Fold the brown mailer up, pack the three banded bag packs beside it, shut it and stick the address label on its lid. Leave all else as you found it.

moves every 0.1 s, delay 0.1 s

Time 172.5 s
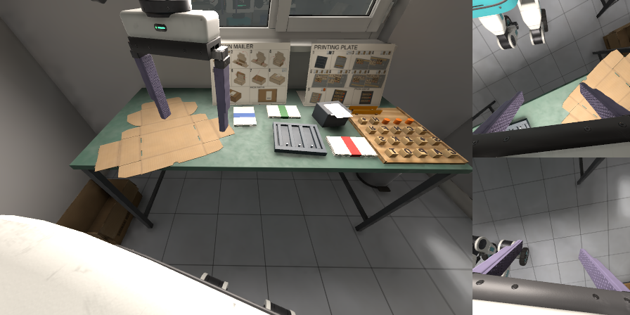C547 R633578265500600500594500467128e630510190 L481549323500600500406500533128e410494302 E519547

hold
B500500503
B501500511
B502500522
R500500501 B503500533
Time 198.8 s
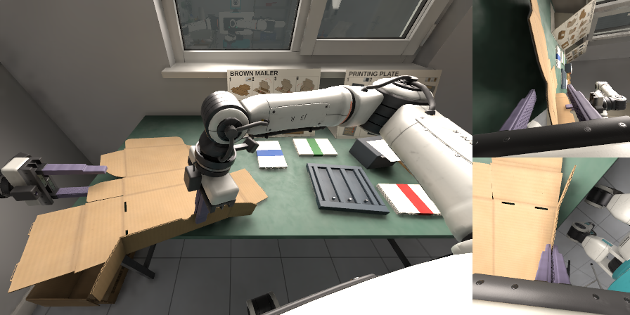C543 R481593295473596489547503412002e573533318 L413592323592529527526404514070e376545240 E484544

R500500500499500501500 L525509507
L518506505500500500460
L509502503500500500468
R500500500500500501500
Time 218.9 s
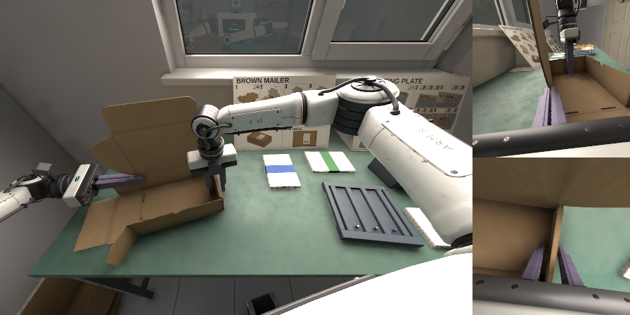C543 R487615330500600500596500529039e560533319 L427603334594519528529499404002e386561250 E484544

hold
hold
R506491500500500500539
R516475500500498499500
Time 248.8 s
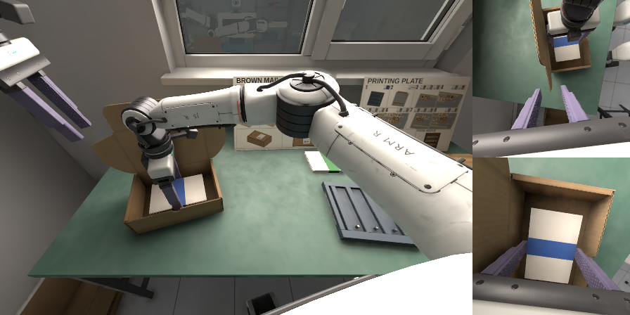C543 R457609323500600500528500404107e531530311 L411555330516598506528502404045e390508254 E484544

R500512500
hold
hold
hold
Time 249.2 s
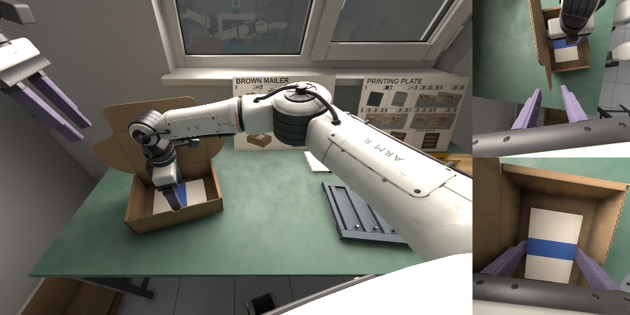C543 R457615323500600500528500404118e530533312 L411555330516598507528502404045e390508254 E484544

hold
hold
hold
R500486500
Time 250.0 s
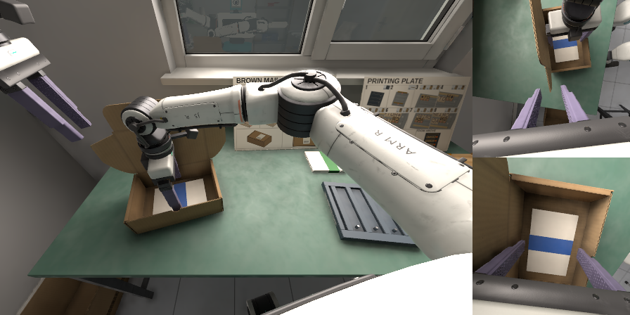C543 R458604322500600500528500404118e532527312 L411555330516598506528502404045e390508254 E484544

R547473502
R559488506
R562497509
R561501516499502499500
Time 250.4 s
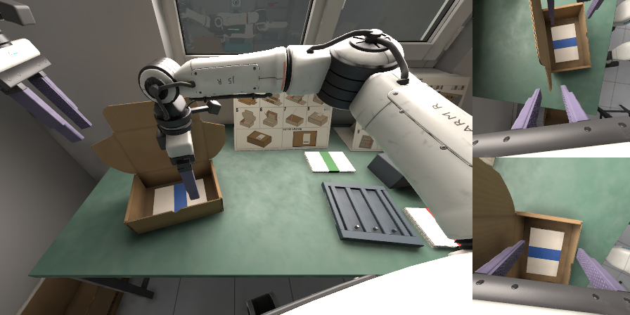C543 R476590323499600501528501404118e551517315 L411555330516598506528502404045e390508254 E484544

R560502523499504499500
R559502527499505499500
R558501528499505499500
R558502527500504499500e545502489
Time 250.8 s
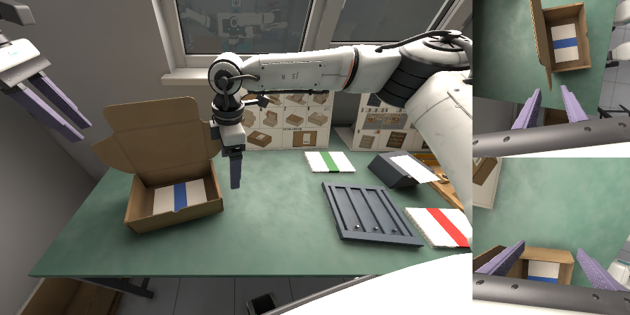C543 R502590332499600500523500403118e576518315 L411555330516598506528502404045e390508254 E484544

R559503525500504499500
R559505522500505499500
R560508520500505499503
R560509519500504499500
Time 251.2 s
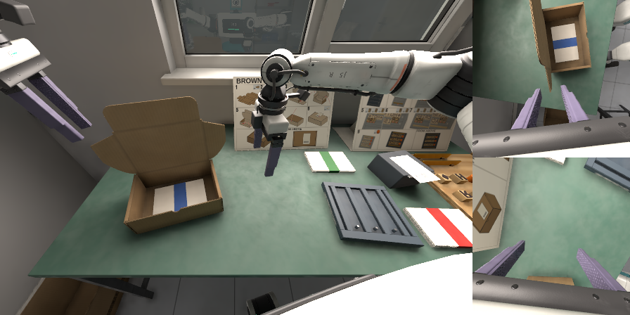C543 R528591343499600500516500401118e596520310 L411555330516598506528502404045e390508254 E484544

R560509518500504499500
R560510518500505499500e528506481
R560510518500505500500
R559509519500505500500
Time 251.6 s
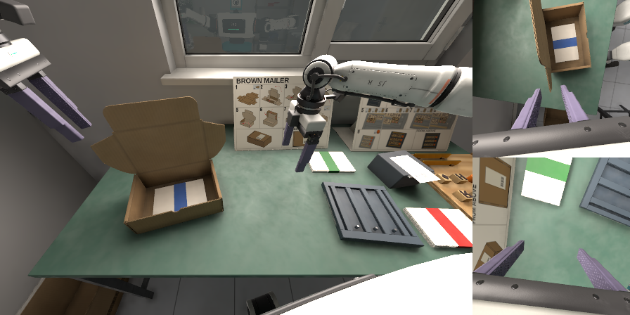C543 R555596351500600500509500400121e611525301 L411555330516598506528502404045e390508254 E484544

R560509519500505499500
R560509518500504499500
R558509517501504499500
R547507514501503499500
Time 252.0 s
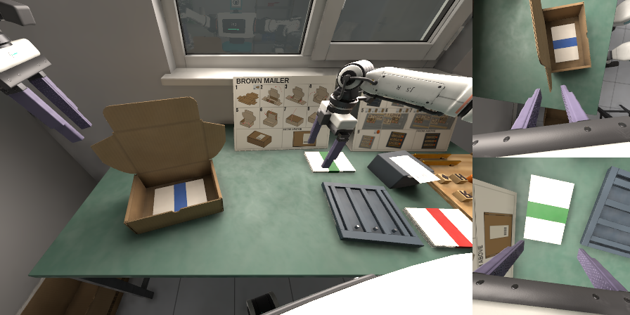C543 R582600360499600499502499400121e619529294 L411555330516598506528502404045e390508254 E484544

R533505510
R516502506
hold
R500500500
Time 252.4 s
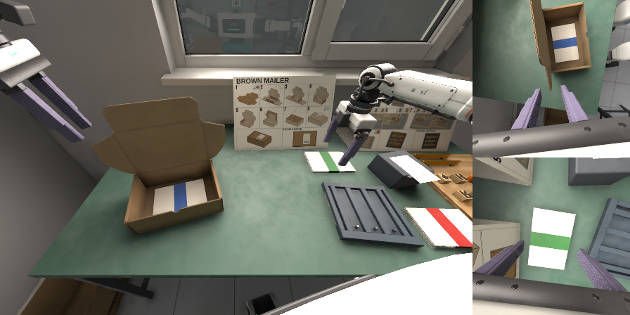C543 R598602364499600500500500400121e621530293 L411555330516598506528502404045e390508254 E484544

hold
R500502500
R500512501500501500500e498498502
R501522502e498503502
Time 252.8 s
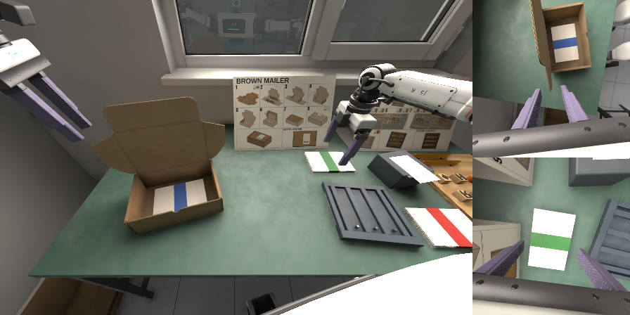C543 R598602364500600500500500400121e621530293 L411555330516598506528502404045e390508254 E484544

R501525502e498507503
R501526501500500500481
R500521501
R500515500
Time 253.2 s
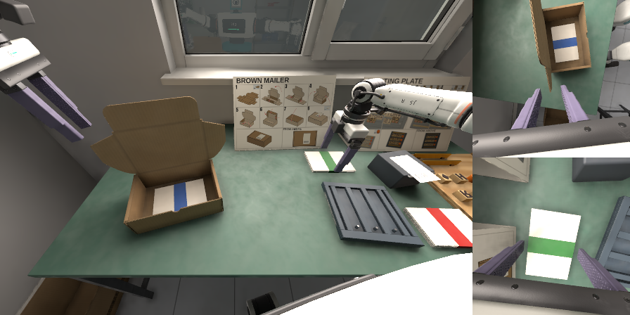C543 R598613365500600500499500400121e619532294 L411555330516598506528502404045e390508254 E484544

R500508499
R500502500
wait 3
R500501500500500500490
hold
hold
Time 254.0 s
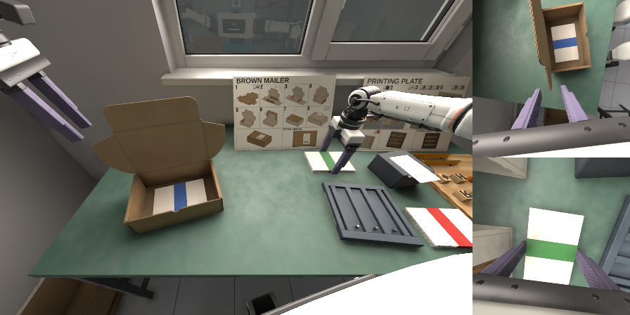C543 R598616365500600500499500400108e619533295 L411555330516598506528502404045e390508254 E484544

R499488500
R497473499
R492455498
R485447495
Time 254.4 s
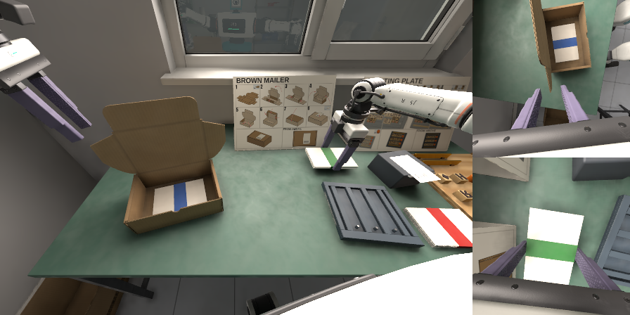C543 R597608364500600500499500400107e620532294 L411555330516598506528502404045e390508254 E484544

R469457490500499500500
R453473486500498500500e493487506
R444487484499496500500
R442495482499495500500
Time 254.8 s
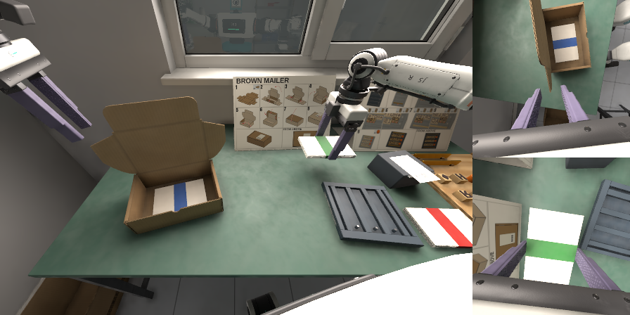C543 R581592360500600501501501400107e619526294 L411555330516598506528502404045e390508254 E484544

R441499481499496501500
R440499481500496501500
R440500481500495501500e477493517
R441500482500495501500e473492518
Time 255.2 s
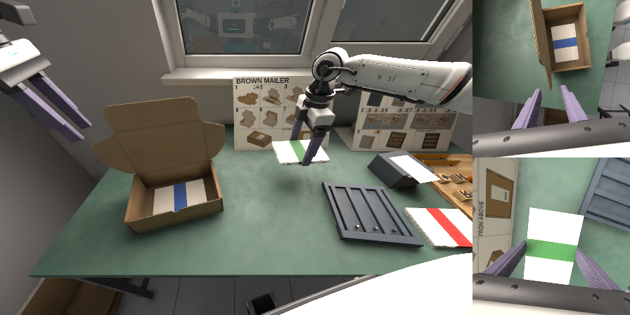C543 R555592351501600500508500400107e612524300 L411555330516599506528502404045e390508254 E484544

R441499482500496501500e468492519
R441499481500496500500e464493519
R442499481500495501500e461494518
R442499478499495501500e461494515
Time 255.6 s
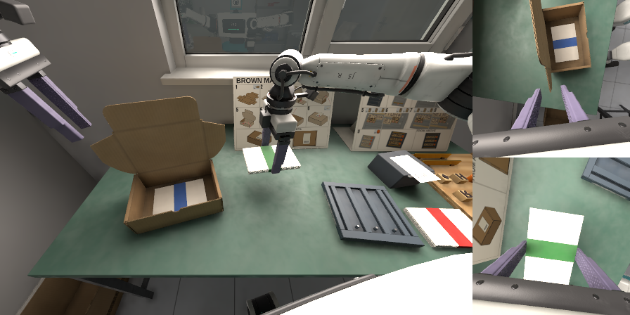C543 R528591343501600500515500401107e597520309 L411555330516599506528502404045e390508254 E484544

R443499476500495501500
R444500474500496501500
R445500473500496501500
R444499474500495501500
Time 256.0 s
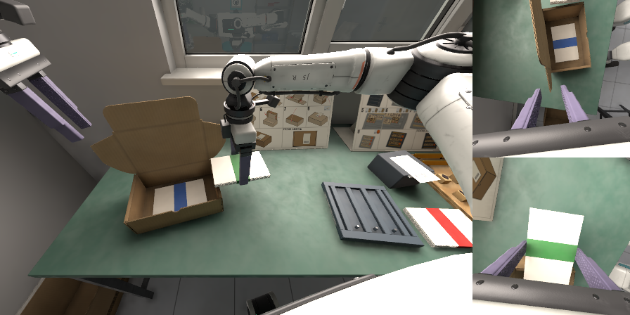C543 R503591332500600500522500402107e578518315 L411555330516599506528502404045e390508254 E484544

R443500477500496500500
R441501482500497500500
R440501488500498501500e443501493
R441501493e444502488
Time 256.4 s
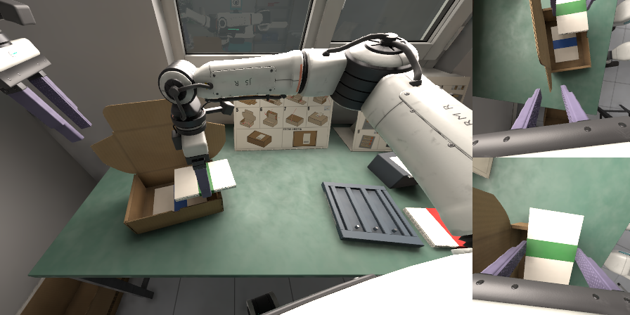C543 R477592323501600499527499404107e554518316 L411555330516599506528502404045e390508254 E484544

R452501497
R466501500
R483500501
hold
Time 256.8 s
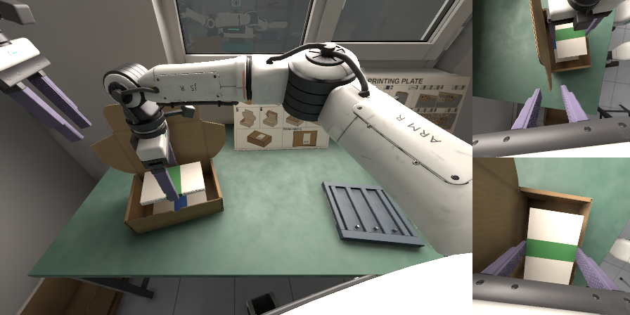C543 R458592321501600499527499404107e533520311 L411555330516598506528502404045e390508254 E484544

hold
hold
hold
hold
R499515503
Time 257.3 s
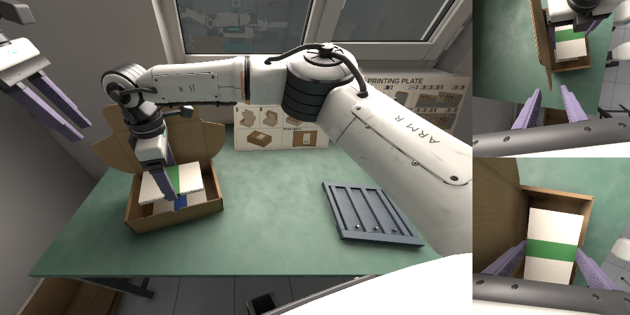C543 R458592322500600500527500404107e532520311 L411555330516598506528502404045e390508254 E484544

R499531504
R499537502
R499535501
R500528500
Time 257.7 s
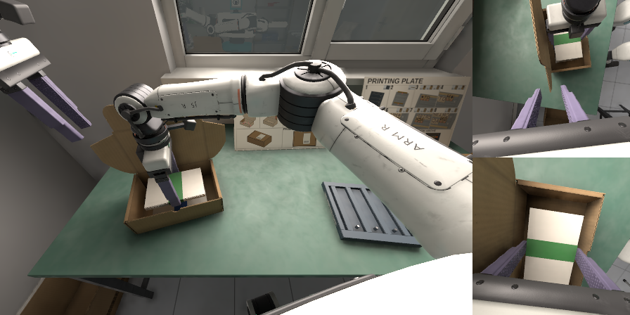C543 R457603323500600500527500404107e531526311 L411555330516598506528502404045e390508254 E484544

R500520500501500500511
R500510499
hold
R500501500
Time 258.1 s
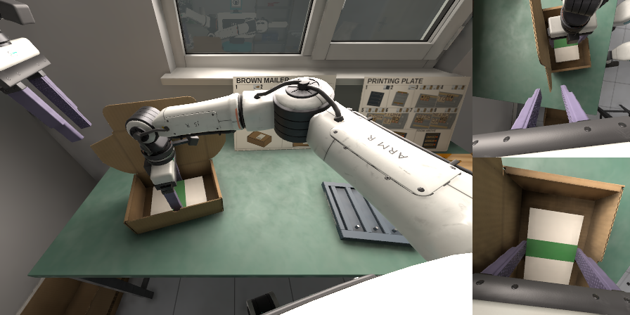C543 R457612323500600500527500404107e530531311 L411555330516598506528502404045e390508254 E484544

hold
hold
hold
R500485500
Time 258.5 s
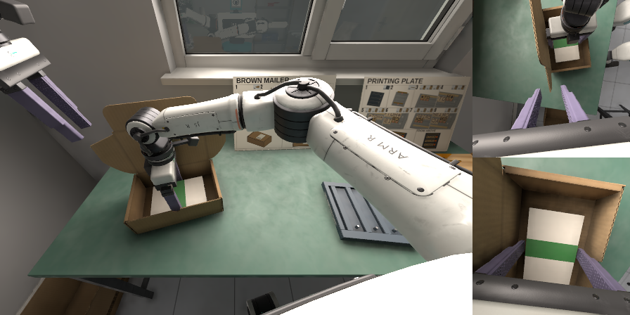C543 R457612323500600500527500404118e530531311 L411555330516598506528502404045e390508254 E484544

R502469499
R508454498
R518449498499500500500
R538463501
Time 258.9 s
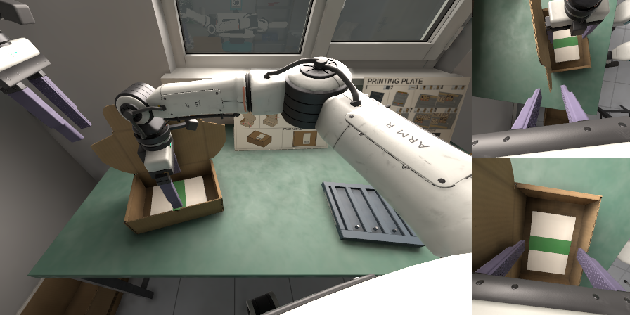C543 R460597322500600501527501404118e533524312 L411555330516598506528502404045e390508254 E484544

R557484503
R565496505
R566499506e564493504
R566501508
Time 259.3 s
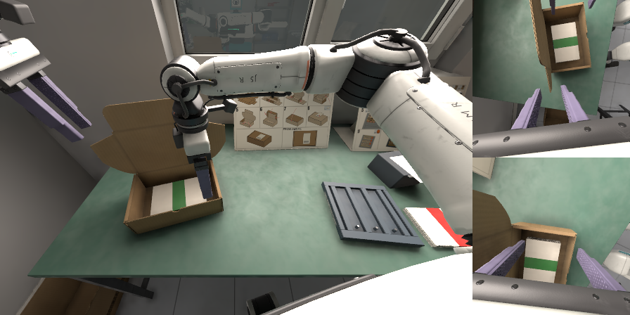C543 R484590324499600501527501404118e556517316 L411555330516598506528502404045e390508254 E484544

R567501509
R567501510499502499500
R567502509499503499500
R567502503499504499500
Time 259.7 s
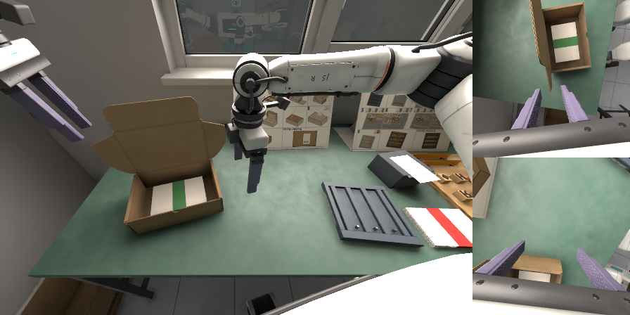C543 R513590328499600500526501403118e584517313 L411555330516598506528502404045e390508254 E484544

R566502496500504499500e558506471
R566502490500504498500e555507466
R566501486499504498500e552512461
R566502485499504499500e550516454
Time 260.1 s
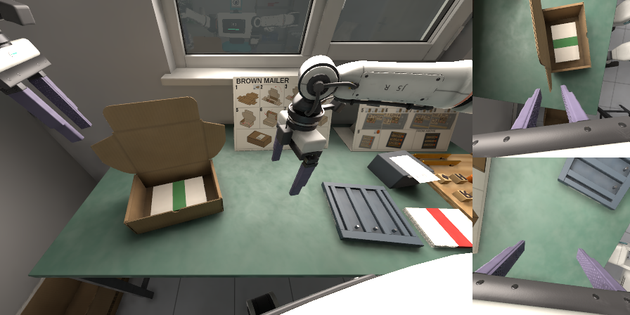C543 R542590325499600501520501402118e610521301 L411555330516598506528502404045e390508254 E484544

R565502485499504499500
R565502484499504499500
R566502484499504499500
R566502485499504499500
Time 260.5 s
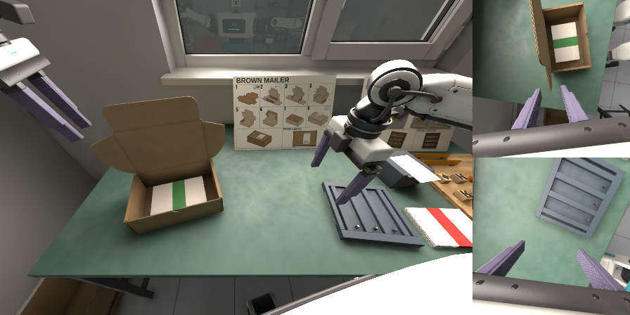C543 R571590318499600500514501401118e631530278 L411555330516598506528502404045e390508254 E484544

R565501485499504499503
R566502484500504498500
R566502484499504498500
R566502484499505499500
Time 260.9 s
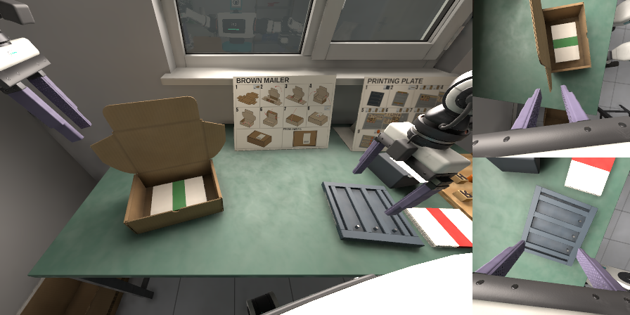C543 R600591311499600501508501400118e639541252 L411555330516598506528502404045e390508254 E484544

R566502484499505499500e501500457
R566502484499504499500e500484461
R566501485500504498500e499476468
R566501485500504498500
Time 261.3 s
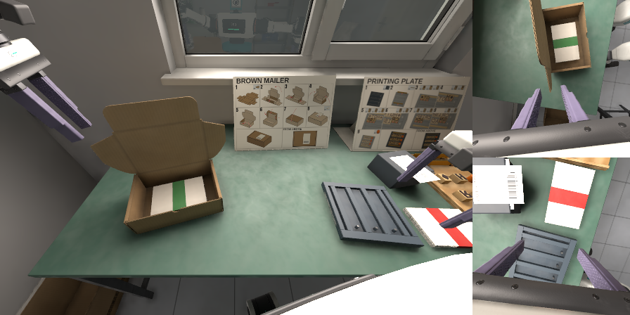C543 R628591304498600500501500400121e640541234 L411555330516598506528502404045e390508254 E484544

R564500485500503498500
R553501488500502499500
R538501491
R521501496
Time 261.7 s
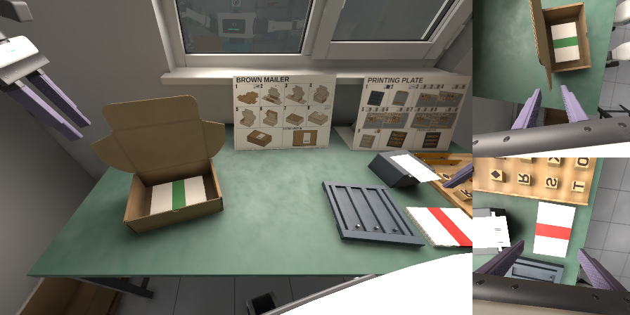C543 R652591298499600500497500400121e639536226 L411554330516598506528502404045e390508254 E484544

hold
hold
hold
R501514500e500505499 Le499500500
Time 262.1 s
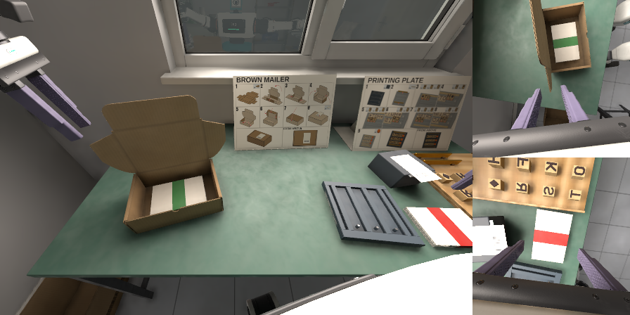C543 R656591298499600500497500400121e639535226 L411554330516598506528502404045e390508254 E484544

R501528500e499507497
R501532501500501500500
R501531501
R500531500
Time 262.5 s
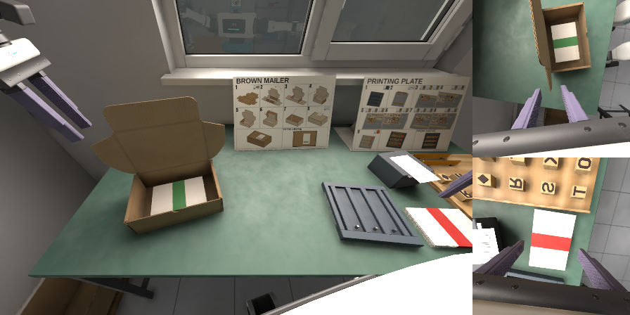C543 R656603298500600500496500400121e639538225 L411555330516598506528502404045e390508254 E484544

R500531500500500500481e500503501
R500525500e500505501
R500517500
R500508500
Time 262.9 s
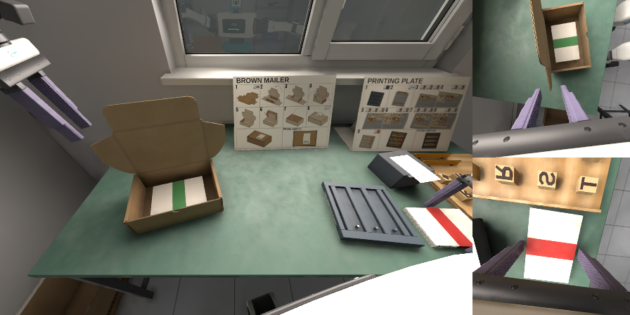C543 R656615298500600500496500400121e639539226 L411555330516598506528502404045e390508254 E484544

hold
hold
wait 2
R499487500
R497472499500500500490
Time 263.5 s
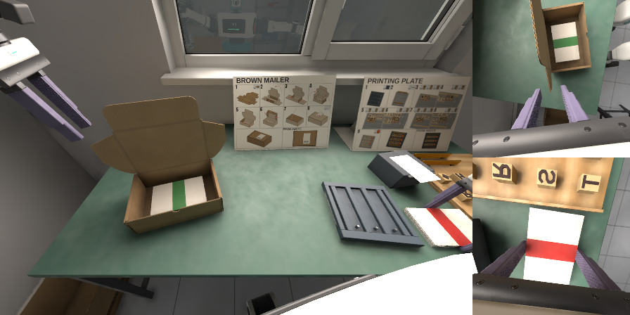C543 R656617298500600500496500400108e639539226 L411555330516598506528502404045e390508254 E484544

R492456499e499498495
R485448501e500498499
R469458506e501497503
R452474511e502499509
